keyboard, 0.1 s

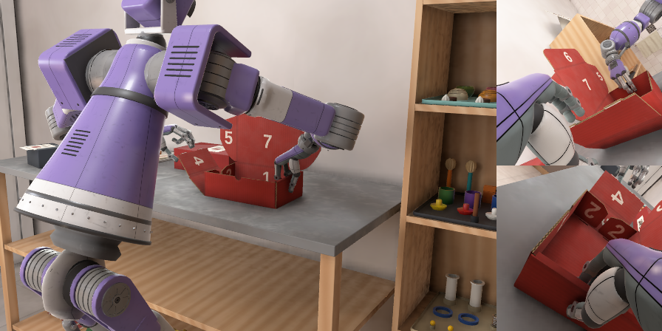R 119 387 1465, 2 100 2, -84 0 54, 4, tips 15 35 124, 22 53 123, 5 54 121, -11 43 54. L -219 320 1685, 66 74 -14, -72 67 16, 59, tips 15 -10 124, 24 -84 126, 6 -83 125, -10 -41 66. Base. Camera 433, 0 21 98, 100 -1 0

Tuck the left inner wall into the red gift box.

R> x4 L> a3 f5 w1
